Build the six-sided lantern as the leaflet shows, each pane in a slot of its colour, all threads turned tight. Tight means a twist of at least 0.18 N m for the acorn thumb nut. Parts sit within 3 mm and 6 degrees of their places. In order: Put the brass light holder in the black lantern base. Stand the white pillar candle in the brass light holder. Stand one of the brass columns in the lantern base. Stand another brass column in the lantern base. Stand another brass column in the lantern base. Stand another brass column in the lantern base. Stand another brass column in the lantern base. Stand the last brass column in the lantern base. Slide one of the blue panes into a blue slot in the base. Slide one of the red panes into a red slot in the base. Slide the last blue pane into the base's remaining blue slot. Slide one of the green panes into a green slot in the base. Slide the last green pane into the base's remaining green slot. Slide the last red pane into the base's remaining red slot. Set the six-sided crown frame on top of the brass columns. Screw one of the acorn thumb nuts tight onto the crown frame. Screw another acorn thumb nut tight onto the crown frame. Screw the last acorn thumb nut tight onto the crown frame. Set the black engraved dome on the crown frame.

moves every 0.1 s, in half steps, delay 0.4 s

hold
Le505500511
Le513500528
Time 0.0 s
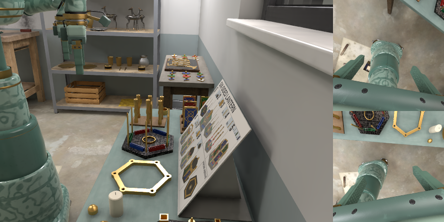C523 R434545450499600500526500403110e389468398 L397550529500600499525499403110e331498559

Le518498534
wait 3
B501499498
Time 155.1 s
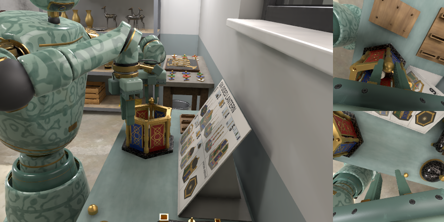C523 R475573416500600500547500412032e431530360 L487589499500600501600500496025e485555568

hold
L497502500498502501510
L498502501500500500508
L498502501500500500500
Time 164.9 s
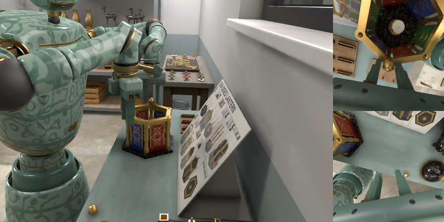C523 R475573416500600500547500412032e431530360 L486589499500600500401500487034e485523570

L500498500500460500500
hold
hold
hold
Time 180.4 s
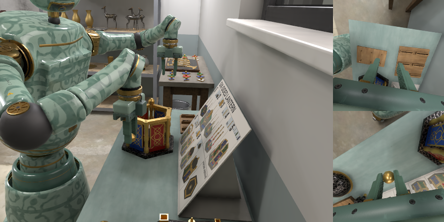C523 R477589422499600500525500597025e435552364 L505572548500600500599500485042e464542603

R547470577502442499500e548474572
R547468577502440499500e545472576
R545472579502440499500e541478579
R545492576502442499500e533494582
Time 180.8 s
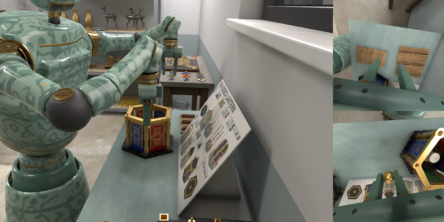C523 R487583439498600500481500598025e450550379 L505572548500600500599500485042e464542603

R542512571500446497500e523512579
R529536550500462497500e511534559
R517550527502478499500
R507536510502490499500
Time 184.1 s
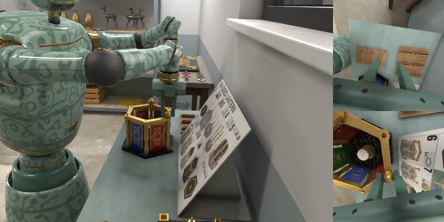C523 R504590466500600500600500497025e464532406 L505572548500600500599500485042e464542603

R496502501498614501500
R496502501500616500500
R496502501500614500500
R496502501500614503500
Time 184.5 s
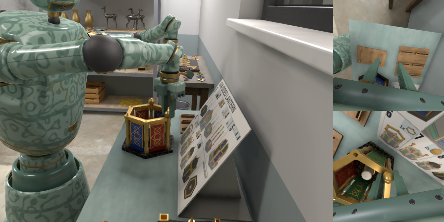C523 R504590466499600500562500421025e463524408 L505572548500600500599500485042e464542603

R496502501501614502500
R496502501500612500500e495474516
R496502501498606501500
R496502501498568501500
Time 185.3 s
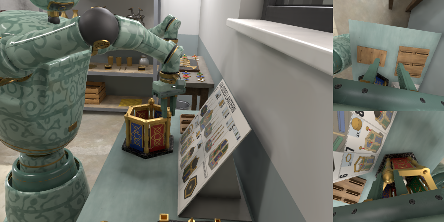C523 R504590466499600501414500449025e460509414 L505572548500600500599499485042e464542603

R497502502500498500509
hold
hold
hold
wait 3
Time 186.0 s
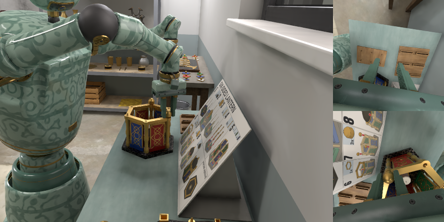C523 R504590466500600500409500459025e460508414 L505572547500600500599500485042e464542603

R497498500500476500500
R498498501500432500500
R500498500500402500500
R500498500500394500500
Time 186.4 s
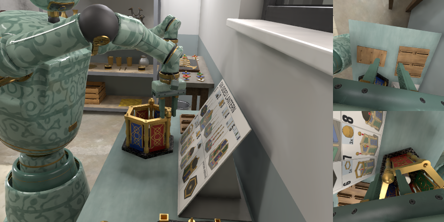C523 R504590466499600500409500459034e460509415 L505572548500600500599500485042e464542603

R500498500500394500500
R499498498500392500500
R497500500500394500500
R498500501500394500500
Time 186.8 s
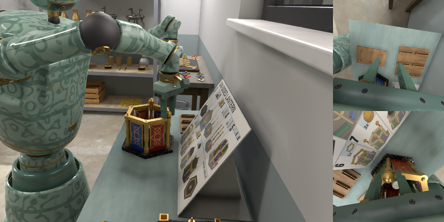C523 R504590466499600500443500418034e461513412 L505572548500600500599500485042e464542603

R500498500500392500500
R500498500500392500500
R499500498500392500500
R499500498500392500500
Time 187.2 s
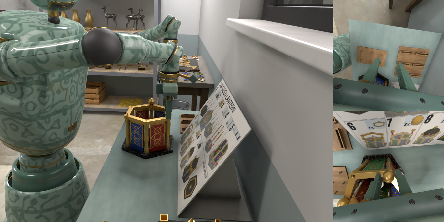C523 R503590466499600500520500402034e462521408 L505572548500600500599500485042e464542603

R498498501502394499500
R498498501502394499500
R499500498500392500500
R499500498500392500500
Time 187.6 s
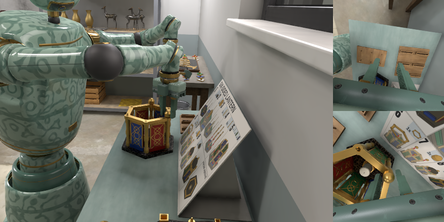C523 R503590466499600499585501448034e463529407 L505572548500600500599500485042e464542603

R498500501500392500500
R498498501499394498500
R500498500499394498500
R499500498500394500500
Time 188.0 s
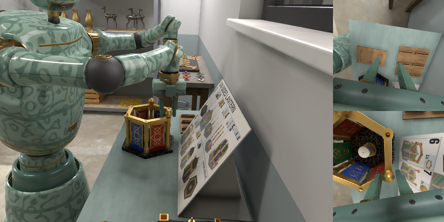C523 R503590466499600500597501526034e463537406 L505572548500600500599500485042e464542603

R499500498500394500500
R498498501500392500500
R498498501500394500500
R500500500500392500500
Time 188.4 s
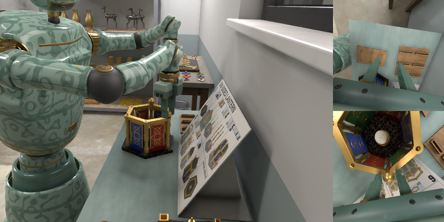C523 R503590466499600500547501588034e463543407 L505572548500600500599500485042e464542603

R500500500500416500500
R499500498500460500500
R497498500
hold
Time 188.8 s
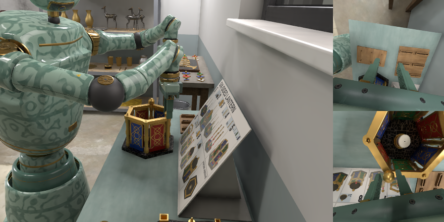C523 R503590466499600500469500595034e463550408 L505572548500600500599500485042e464542603

hold
R500500500500500500487
hold
hold
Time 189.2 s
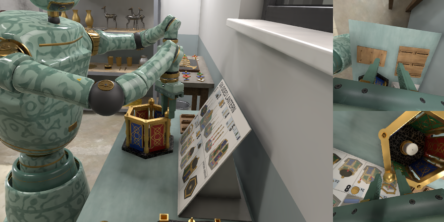C523 R503590466499600500443500583034e463553409 L505572548500600500599500485042e464542603

hold
R500498500500526500500
R498498501500568500495e502486493
R498498501500598500500
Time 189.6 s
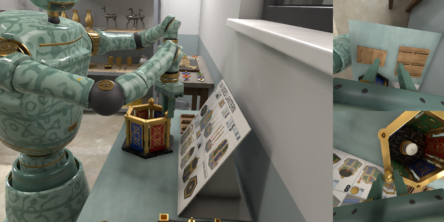C523 R503590466499600500443500582025e463553409 L505572548500600500599500485042e464542603

R498498501500608500500
R498498501500610500500
R498498501500608500500
R498498501500610500500
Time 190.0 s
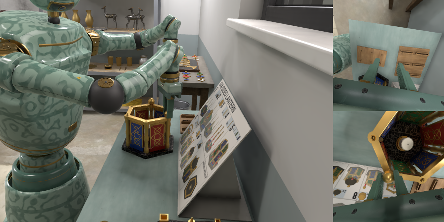C523 R503590466499600500474500597025e463552409 L505572547500600500599500485042e464542603

R498498501500610500500
R498498501500608500500
R497498500498610501500
R497498500498608501500e498472501
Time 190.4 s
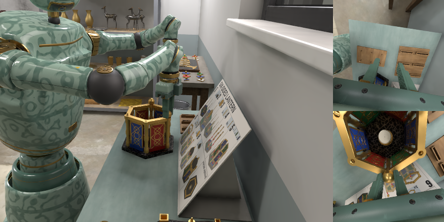C523 R503590466499600500553500584025e464544407 L505572547500600500599500485042e464542603

R497498500500608500500
R497498500500610500500
R497498500500608500500
R496498501498608501500
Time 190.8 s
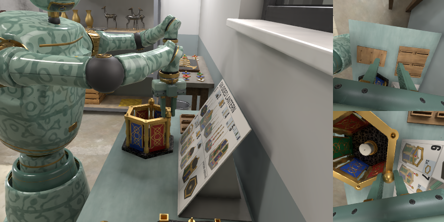C523 R504590466499600500598500518025e464536406 L505572548500600500599500485042e464542603

R496498501500608503500
R496498501501610502500
R496498501500608500500
R496498501500608500500
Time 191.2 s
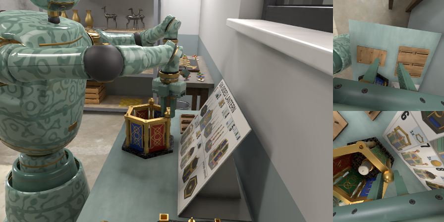C523 R504590466500600500580500440025e463529406 L505572548500600500599500485042e464542603

R496498501500608500500
R496498501498608501500
R494498502500610503500
R494498502500608500500e493460525
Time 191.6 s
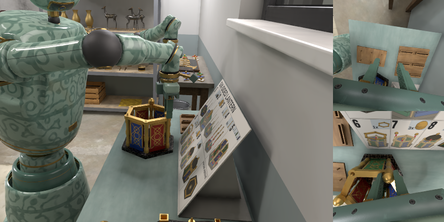C523 R504590466500600500510500401025e462522408 L505572547500600500599500485042e464542603

R494498502500608500500
R494498502500582500500
R495498504498540501500
hold
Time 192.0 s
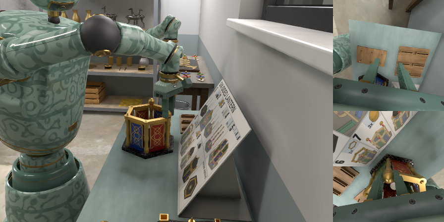C523 R504590466499600500433500426025e461514411 L505572547500600500599500485042e464542603

hold
R495498504501498502510
R495498504501498502509
hold
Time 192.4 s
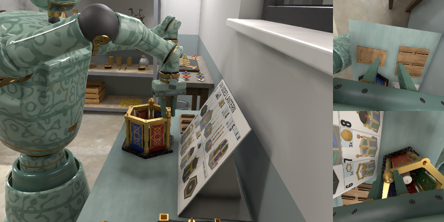C523 R504590466500600500406500466025e460508415 L505572547500600500599500485042e464542603

hold
R499500498500492500500
R499500498500454500500
R500498500500414500500
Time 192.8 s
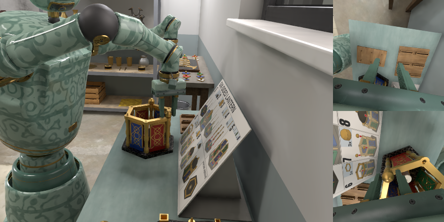C523 R503590466499600500406499465034e460508415 L505572548500600500599500485042e464542603

R500498500500396500500
R500500500500392500500e507534482
R499500498502392499500
R498498501502394499500
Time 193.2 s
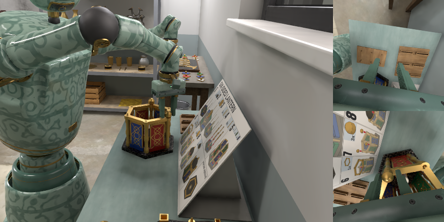C523 R503590466499600500417499444034e460510414 L505572548500600500599500485042e464542603

R498500501500394500500
R500500500500392500500
R500500500500392500500
R499498498500394500500
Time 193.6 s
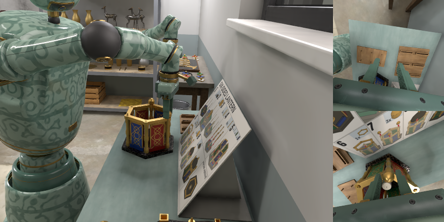C523 R503590466499600500484500401034e462518409 L505572548500600500599500485042e464542603

R497498500500392500500
R498500501500392500500
R500500500500394500500
R500500500500394497500
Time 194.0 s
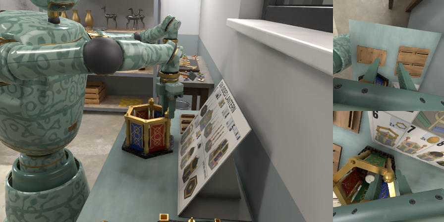C523 R503590466499600500560501420034e463526407 L505572548500600500599500485042e464542603

R499500498502392499500
R497498500500392500500
R498498501499394498500
R498500501500392500500
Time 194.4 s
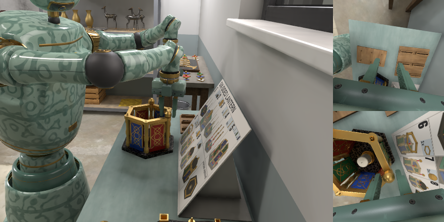C523 R504590466499600500599501488034e464533406 L505572548500600500599500485042e464542603

R498500501500392500500
R500500500500392500500
R500498500500394500500
R500498500502394499500
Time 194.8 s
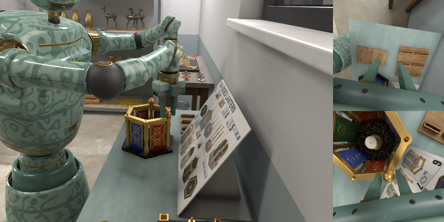C523 R503590466499600500576501565034e464541406 L505572548500600500599500485042e464542603

R498500501502392499500
R497500500499400498500
R497500500499438498500
hold
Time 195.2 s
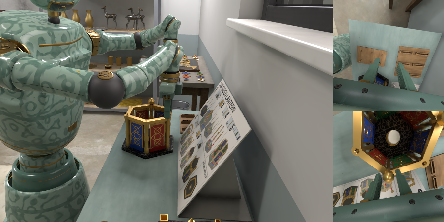C523 R503590466499600500505500600034e463547408 L505572548500600500599500485042e464542603

R500498500
hold
R500498500500500500488
hold
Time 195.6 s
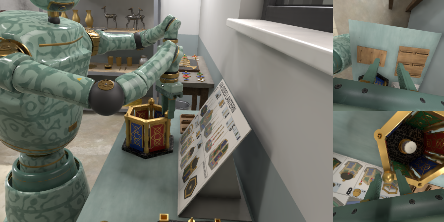C523 R503590466499600500449500586034e463553409 L505572548500600500599500485042e464542603

hold
R498500501500500500494
hold
hold
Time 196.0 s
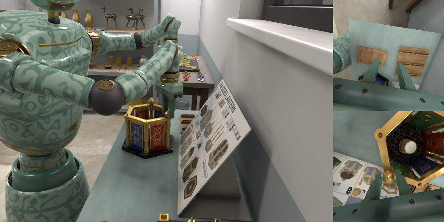C523 R503590466499600500449500586025e463553409 L505572548500600500599500485042e464542603

R497500500500508500500
R498500501500546500500
R500500500500588500500
R500500500500606500500e503472490
R498498501500608500500
R498498501500608500500
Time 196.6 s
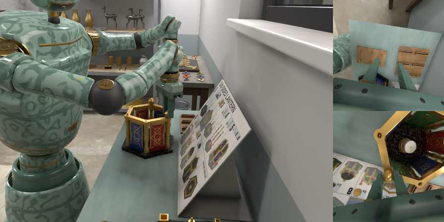C523 R503590466499600500455500589025e463553409 L505572548500600500599500485042e464542603

R498498501500610500500
R498498501500608500500
R498498501500608500500
R498498501500610500500
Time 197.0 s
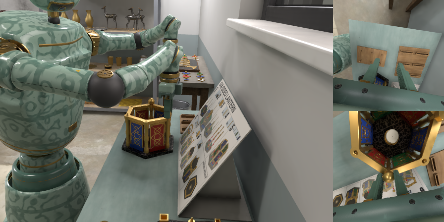C523 R504590466500600500531500595025e463546407 L505572547500600500599500485042e464542603

R498498501500610500500
R498498501500608500500
R498498501500606500500
R498498501500608500500
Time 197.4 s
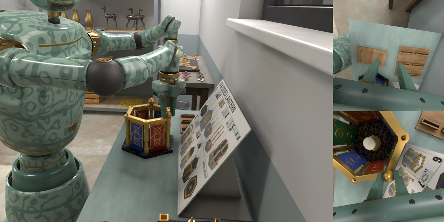C523 R504590466500600500591501541025e464539406 L505572547500600500599500485042e464542603

R498500501500610500500
R498500501500610500500
R498500501500608500500
R498500501500610500500
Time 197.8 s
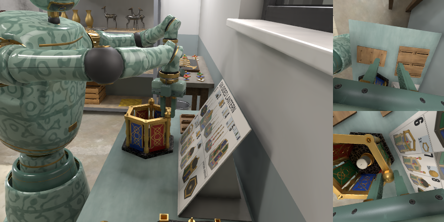C523 R504590466499600500592500462025e463531406 L505572547500600500599500485042e464542603

R497500502500610500500
R497500502500610500500
R497500502500608500500
R497500502500608500500
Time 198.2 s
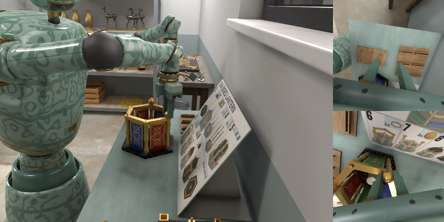C523 R504590466500600500534500406025e463523407 L505572548500600500599500485042e464542603

R497500502500610500500
R496500501500608500500
R496500501500600500500
R496500501498562501500
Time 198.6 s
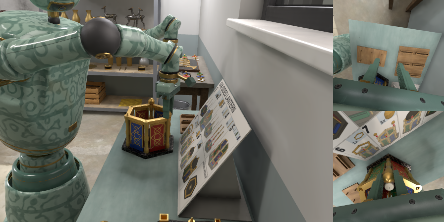C523 R504590466500600500454500411025e461516410 L505572547500600500599500485042e464542603

hold
R496500501501502502500
hold
hold
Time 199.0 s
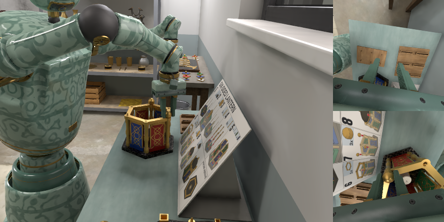C523 R504590466500600500406500467025e460509414 L505572548500600500599500485042e464542603

R496500501500498500510
R496500501500498500508
R498498501500490500500
R500498500500450500500
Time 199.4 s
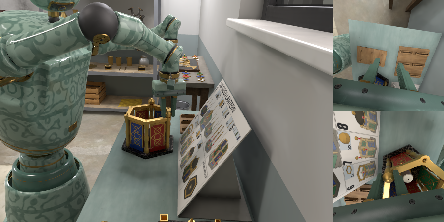C523 R504590466500600500404500472025e459508415 L505572548500600500599500485042e464542603

R500498500500408500500
R499498498500388500500
R500500500500386500500
R500500500500386500500
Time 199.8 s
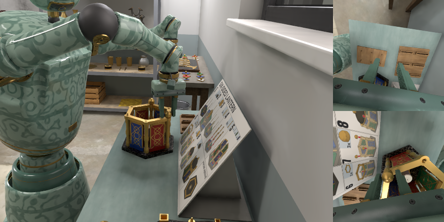C523 R503590466500600500407500464033e460508415 L505572548500600500599500485042e464542603

R500500500500384500500
R499498498500386500500e505532489
R499498498500386500500
R498500501500384500500
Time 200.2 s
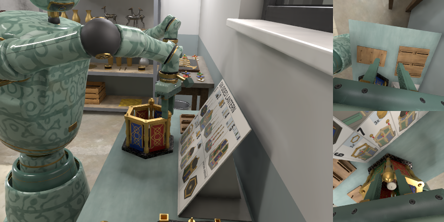C523 R503590466499600500463500407033e462516410 L505572548500600500599500485042e464542603

R500502500500384500500
R500500500500386500500
R500498500502384499500
R497498500502384499500
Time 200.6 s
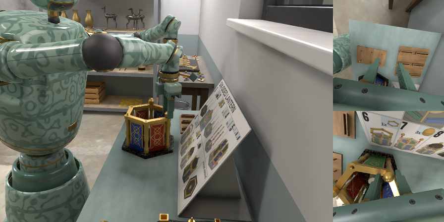C523 R503590466499600500548500412033e463524407 L505572548500600500599499485042e464542603

R497500500500386500500
R498500501499384498500
R501500502499384498500
R500500500500386500500
